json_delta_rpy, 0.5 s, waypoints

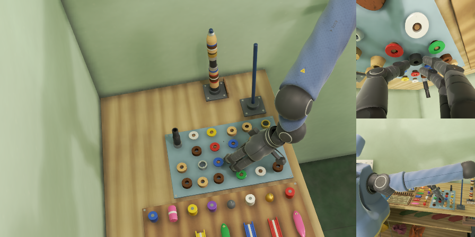R 598 -524 26, 51 -26 -82, 65 74 17, 25, tips 0 -25 176, 15 25 178, -15 20 177. Base. Camera 696 201 1220, 5 -60 -80, -99 6 -11

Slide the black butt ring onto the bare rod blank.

{"arm": {"position": {"x": -1.8, "y": -5.0, "z": 31.9}, "rotation": {"roll": -0.1, "pitch": -0.1, "yaw": -1.5}, "grip": 0.07, "thumb": {"thumb_x": 0.0, "thumb_y": 2.7, "thumb_z": -0.5}, "index": {"index_x": 0.0, "index_y": -5.1, "index_z": -1.1}, "middle": {"middle_x": 0.0, "middle_y": 1.8, "middle_z": 0.2}}}
